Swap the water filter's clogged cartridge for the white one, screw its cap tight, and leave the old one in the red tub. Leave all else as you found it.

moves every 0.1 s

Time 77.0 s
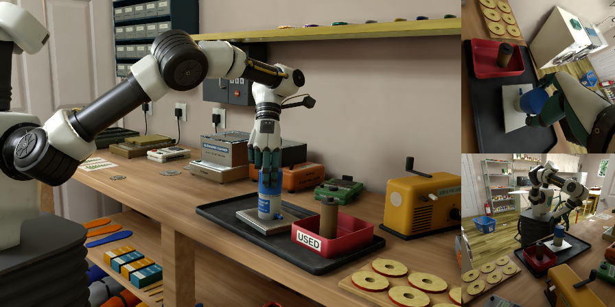C512 R529571497500599511496511401073t515503624i524591625m506591625r490540566l479539559e475499463

R500497500500438500500
R500498500500438500500
R499498500500438500500
R499498501500438500500
R499498502500438500500
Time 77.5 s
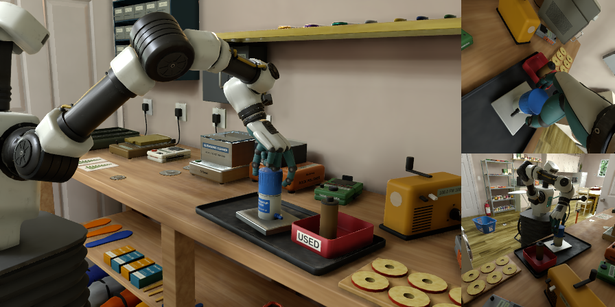C512 R529570497490599505586511450073t515503624i524591625m506591625r490540566l479539559e471496442

R499499502500441500500
R498499501500446500500
R498498501500451500500
R498498501500457499500
R498498501500465499500t500507500i500493500m500493500
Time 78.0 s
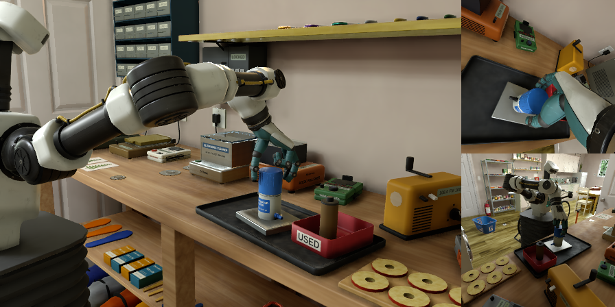C512 R529570498490599496592511538073t515503624i524591625m506591625r490540566l479539559e475515419

R498499500500479500500t500512500i500488500m500488500
R498498500500491500500t500512500i500488500m500488500
Rt500504500i500498500m500498500
R498498500500504500500t501518498i499493499m500493498r500500498l500500499
R499498499500516500500t503534493i499485498m500486496r500500497l500500497
